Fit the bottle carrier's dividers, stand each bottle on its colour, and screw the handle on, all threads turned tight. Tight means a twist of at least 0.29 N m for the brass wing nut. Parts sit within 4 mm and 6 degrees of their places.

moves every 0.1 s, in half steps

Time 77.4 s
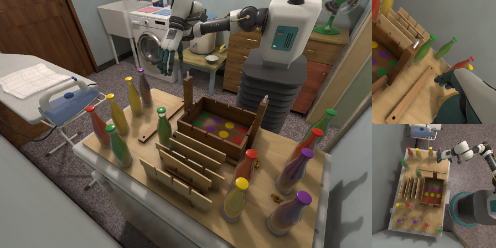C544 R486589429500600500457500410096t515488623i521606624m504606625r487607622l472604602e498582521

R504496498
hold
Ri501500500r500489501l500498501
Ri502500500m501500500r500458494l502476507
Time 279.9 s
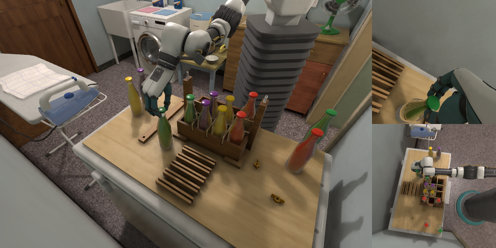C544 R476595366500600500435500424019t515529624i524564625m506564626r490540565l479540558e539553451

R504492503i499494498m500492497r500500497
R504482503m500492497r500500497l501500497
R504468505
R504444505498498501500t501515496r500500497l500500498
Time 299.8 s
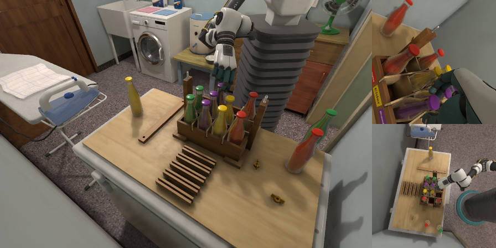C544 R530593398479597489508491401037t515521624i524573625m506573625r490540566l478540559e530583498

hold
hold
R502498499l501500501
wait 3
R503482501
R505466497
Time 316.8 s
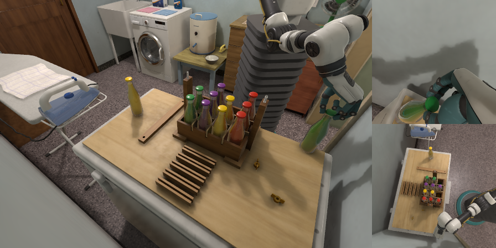C544 R611595359500600500577500436022t515525625i524562626m507562626r490540566l479539560e596569448

Rt501512497i499493498m500496498r500500498l500500498
Rt502520495i499490497m499494497r500500497
Rt502521494i498489496m499492496l501500497
Ri498489496m499491496r500500497l501500497
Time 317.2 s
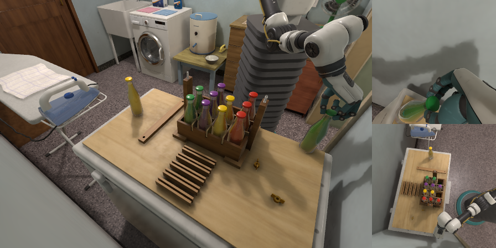C544 R611595359500600500577500436018t514528624i524561626m506562625r490540563l479539557e596569448

Rr500500497
Rl500500498
Rr500500497l500500498
hold
Rr500501497l500501498
R504492503
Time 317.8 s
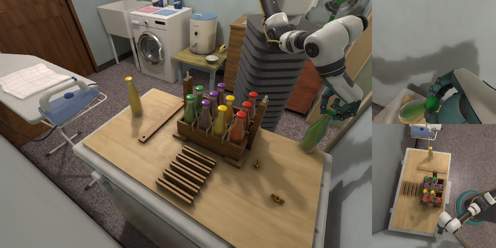C544 R610595359500600500577500436018t514528624i525561626m506562625r490540559l479540554e596569448

hold
Rr499501498l500501498
hold
hold
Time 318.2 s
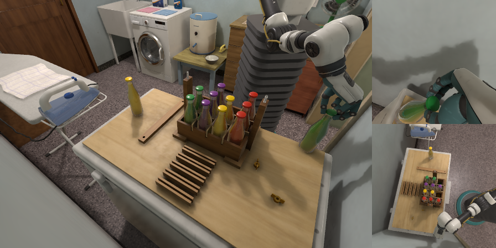C544 R611595359500600500577500436018t514528624i525561626m506562625r490541557l478541552e596569448

R501482502i497489497r500502499l500501499
R500470504
R491462513
R477458526
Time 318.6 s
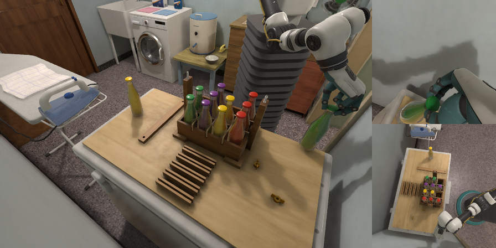C544 R610591359500600499577500436018t514528624i524561626m506562625r490543556l478542551e596569447

R459458544500502500500
R444462559500504500500
R431468574501506502500
R423470580503508501500
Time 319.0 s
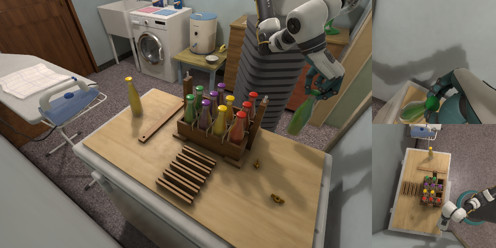C544 R597584372499600499574500433018t514528624i524561626m506562625r490543556l478542551e590576452

R417472583502508499500
R415474582
R411472579500496500500
R411472575501488502500
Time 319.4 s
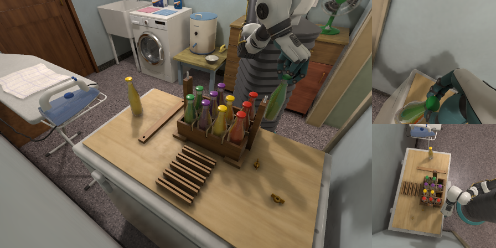C544 R579579388500600498574499433018t514529624i524561626m506562625r490543556l478542551e570583460

R408470572503480501500
R409468569502472499500
R409466565502466499500
R415466558502462499500
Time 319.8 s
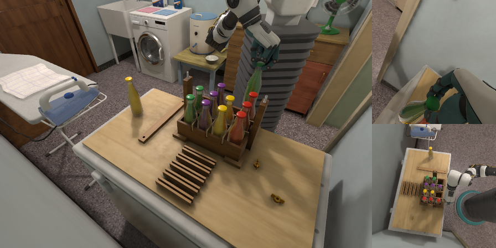C544 R560574402499600499586500449018t514529624i524561626m506562625r490543556l478542551e536576472

R419466549502460499500
R423466543502460499500
R417462539502460499500
R410458538500462500500
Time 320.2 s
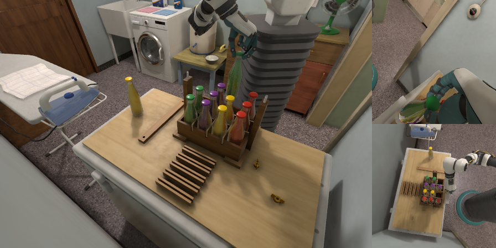C544 R545568409499600500596500472018t514529624i524561626m506562625r490543556l478542551e517559481

R407454528499472498500
R411452518500486500500
R428456503500504500500
R449464491501516502500
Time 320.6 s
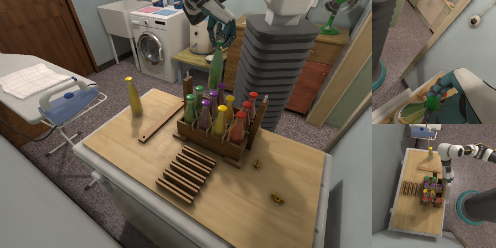C544 R526559412500600499598499482018t514529624i524561626m506562625r490543556l478542551e511549483

R462470480501526502500i498488496m500492498
R471478476500530500500
R475492479500528500500
R479506483500524500500
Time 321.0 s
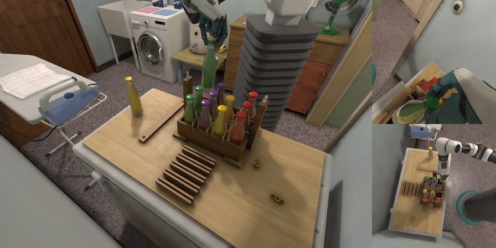C544 R519557408500600500593499463018t514529624i524561626m506562626r490543556l478542551e511547481

R483528488501516502500
R489542492501510502500
R496542495
R500528500
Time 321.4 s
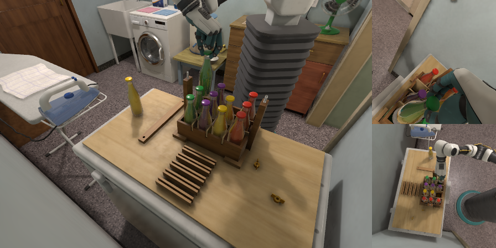C544 R517566406500600500590500457018t514529624i524561626m506562626r490543556l478542551e511549483

R504512503498500501500
hold
hold
hold
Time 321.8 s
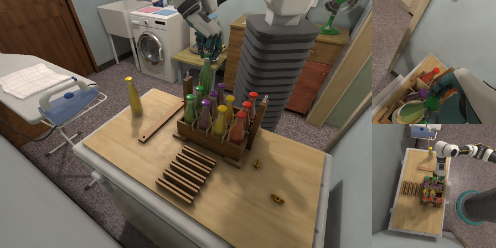C544 R517567406500600500590500457018t514529624i524561626m506562626r490543556l478542551e510550484

hold
hold
hold
hold
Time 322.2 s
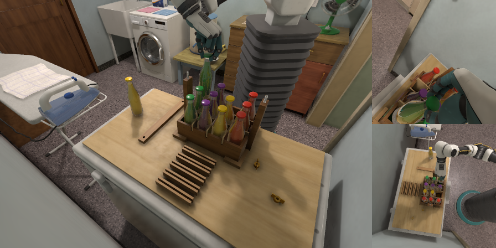C544 R517567406500600500590500457018t514529624i524561626m506562626r490543556l478542551e510550484

R503496501
hold
hold
hold
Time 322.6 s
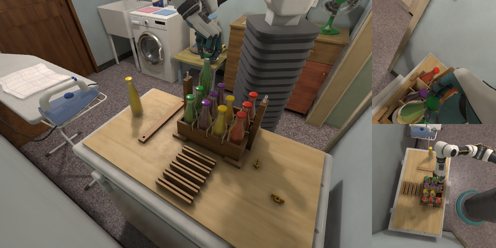C544 R517568405500600500590500457018t514529624i524561626m506562626r490543556l478542551e511550484

R503494505496500497500
R503496507494500496500
R504498509491500495500
R503498507493500494500
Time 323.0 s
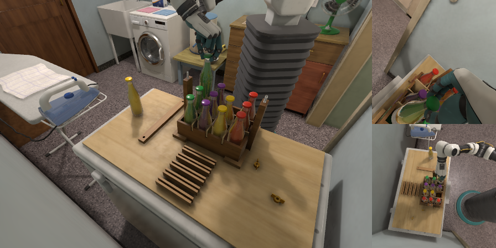C544 R517568406503600495590496457018t514529624i524561626m506562626r490543556l478542551e508548488

R503502505
R504506503497500499500
R504510503t501518495m500492496
R503512501
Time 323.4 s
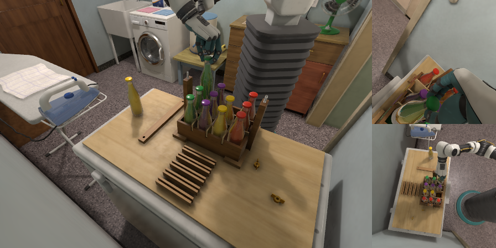C544 R517571406504600494590494458018t514529624i524561626m506562626r490543556l478542551e507547491

hold
hold
R504494503
hold
hold
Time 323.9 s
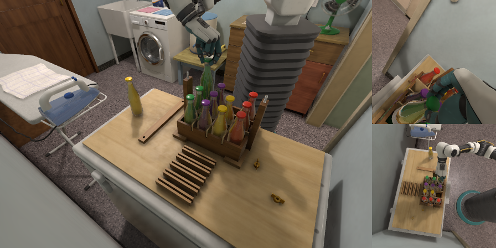C544 R517572406504600494590494458018t514529624i524561626m506562626r490543556l478542551e507547491

R503504501
R503520501
R503542501
R503556501
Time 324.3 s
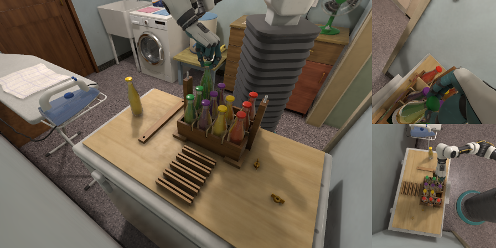C544 R517577406504600494590494458017t513529624i524561626m506562626r490543556l478542551e508549492

R504566503
R504564503
R504550503501500502500
R503530501
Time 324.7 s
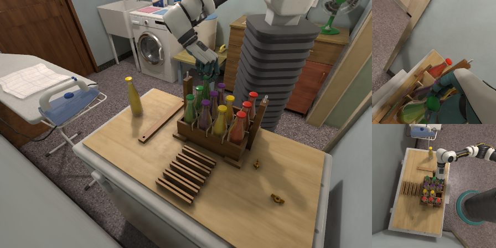C544 R517591406504600494590494458017t513529624i524561626m506562626r490543556l478542551e510555493

R503512501t503518495
R504504503t503514496i499491497m499494497
Rt501505499i500497499m500498499
Rt500499500i500501500m500501500
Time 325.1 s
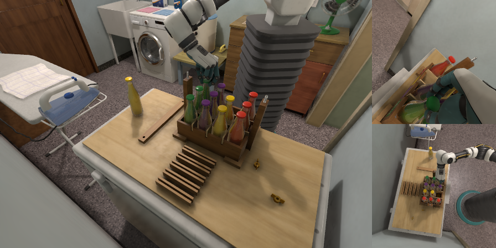C544 R517593406503600495590495458018t514528624i524561626m506562625r490543556l478542551e511556493

Rt499497500i499503500m500503500
R501496502t500495500i499505500m500505500
Rt501490500i500513499m500512499r500498504l500498504
Rt501494500i500513499m500512499r500499504l500499503
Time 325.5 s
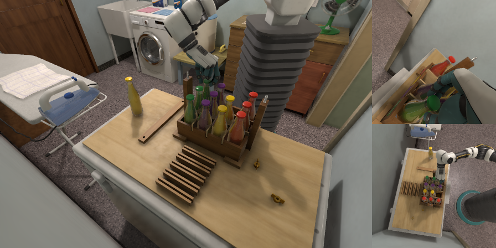C544 R517593406503600494590495458030t514523624i524567626m506568626r490542557l478542551e511556493

Rt501498500i500509499r500498507l501498506
Ri500501500m500501500l500500503
Ri500497500m500498500r500500504l500500503
Rm500497500r500500502l500500502
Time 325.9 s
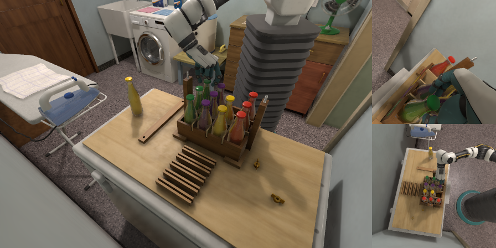C544 R517593406503600494590495458039t515521624i524575625m506574625r490541563l478540557e510556493

Rr500500502
hold
Rr500500502l501500501
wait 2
R503482501l500499501
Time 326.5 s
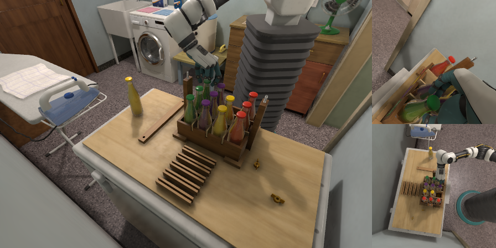C544 R517593406503600495590495458037t515521624i524573625m506573625r490541566l479540559e511556493

R500466500
R492446497
R479436492503504501500t500499500i500501500m500501500
R463438487504518505500
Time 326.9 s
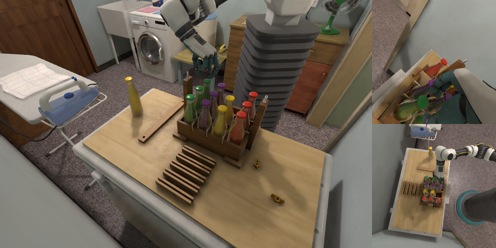C544 R515584405503600495590495457037t515521624i524573625m506573625r490541566l478539560e510553490

R454448482505530506500
R451458481505538506500
R454462482504538505500
R455466484504540505500
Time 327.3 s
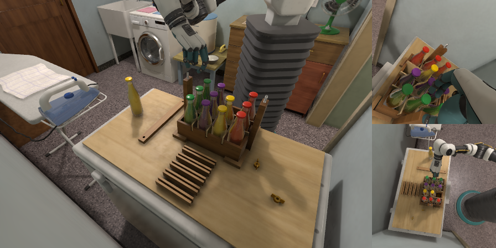C544 R503574401498600499575501434039t514520624i524574625m506574625r490541566l478539560e510550487

R456470486504540505500
R455476488504538505500
R456478492503538505500
R457480494503538505500
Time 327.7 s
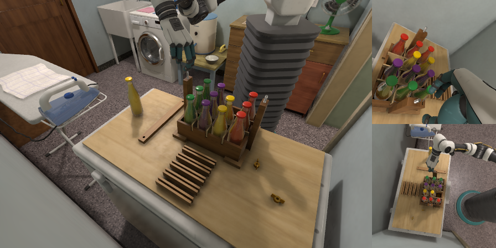C544 R493570399496600503554505416039t514520624i524574625m506574625r490541566l478539560e510549484

R456480496501538506500
R457482498500538504500
R458486500500540504500
R459488502499540507500
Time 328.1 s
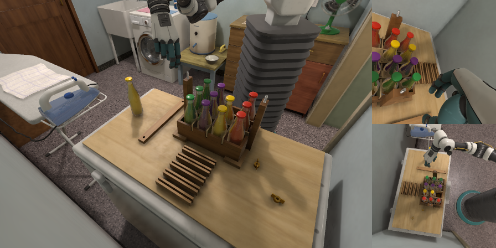C544 R484567398494600505528506404039t514520624i524574625m506574625r490541566l478539560e509547485

R458490504499538507500
R459490506499538507500
R459492506499538507500
R460494508500538509500
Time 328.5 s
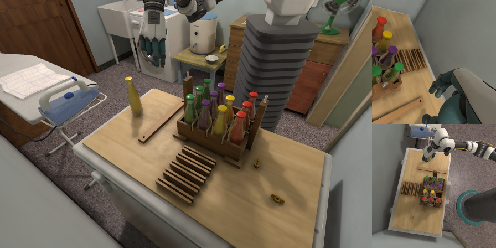C544 R475566399491599506501506400039t514520624i524574625m506574625r490541566l478539560e509547487

R460496510502538508500
R460498510502538508500
R459498511500538509500
R456502514500538509500
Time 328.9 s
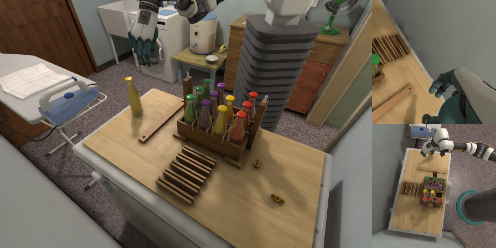C544 R465566401488599510474506404039t514520624i524574625m506574625r490541566l478539560e509548486

R455506517502538508500
R453510518502538508500
R452514520502538508500
R447522527502538508500
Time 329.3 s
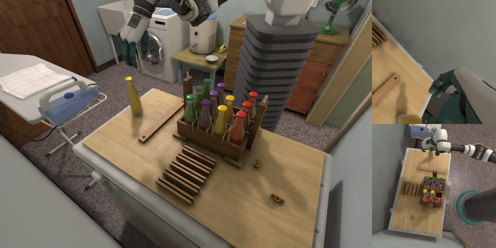C544 R456569404486598514451505413039t514520624i524574625m506574625r490541566l478539560e511550483

R444532535502538508500
R439548544500538509500
R440560550500536509500
R449560546500534509500
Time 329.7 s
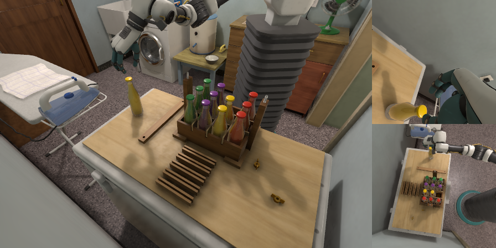C544 R442580413485597518428502431039t514520624i524574625m506574625r490541566l478539560e511552485

R463554535501530506500
R483538519500522504500
R496522506501514502500
R502508504501508502500
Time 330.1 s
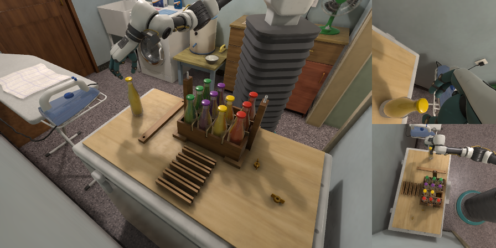C544 R438588416486597521418501442039t514520624i524574625m506574625r490541566l478539560e513555484

hold
R504496503
hold
hold
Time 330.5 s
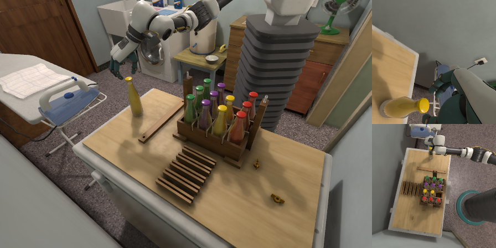C544 R438588417486597521418500443039t514520624i524574625m506574625r490541566l478539560e514556484

R504506503
R506520504498500501500
R506528504
R504524503t501505500i500495500m500496500
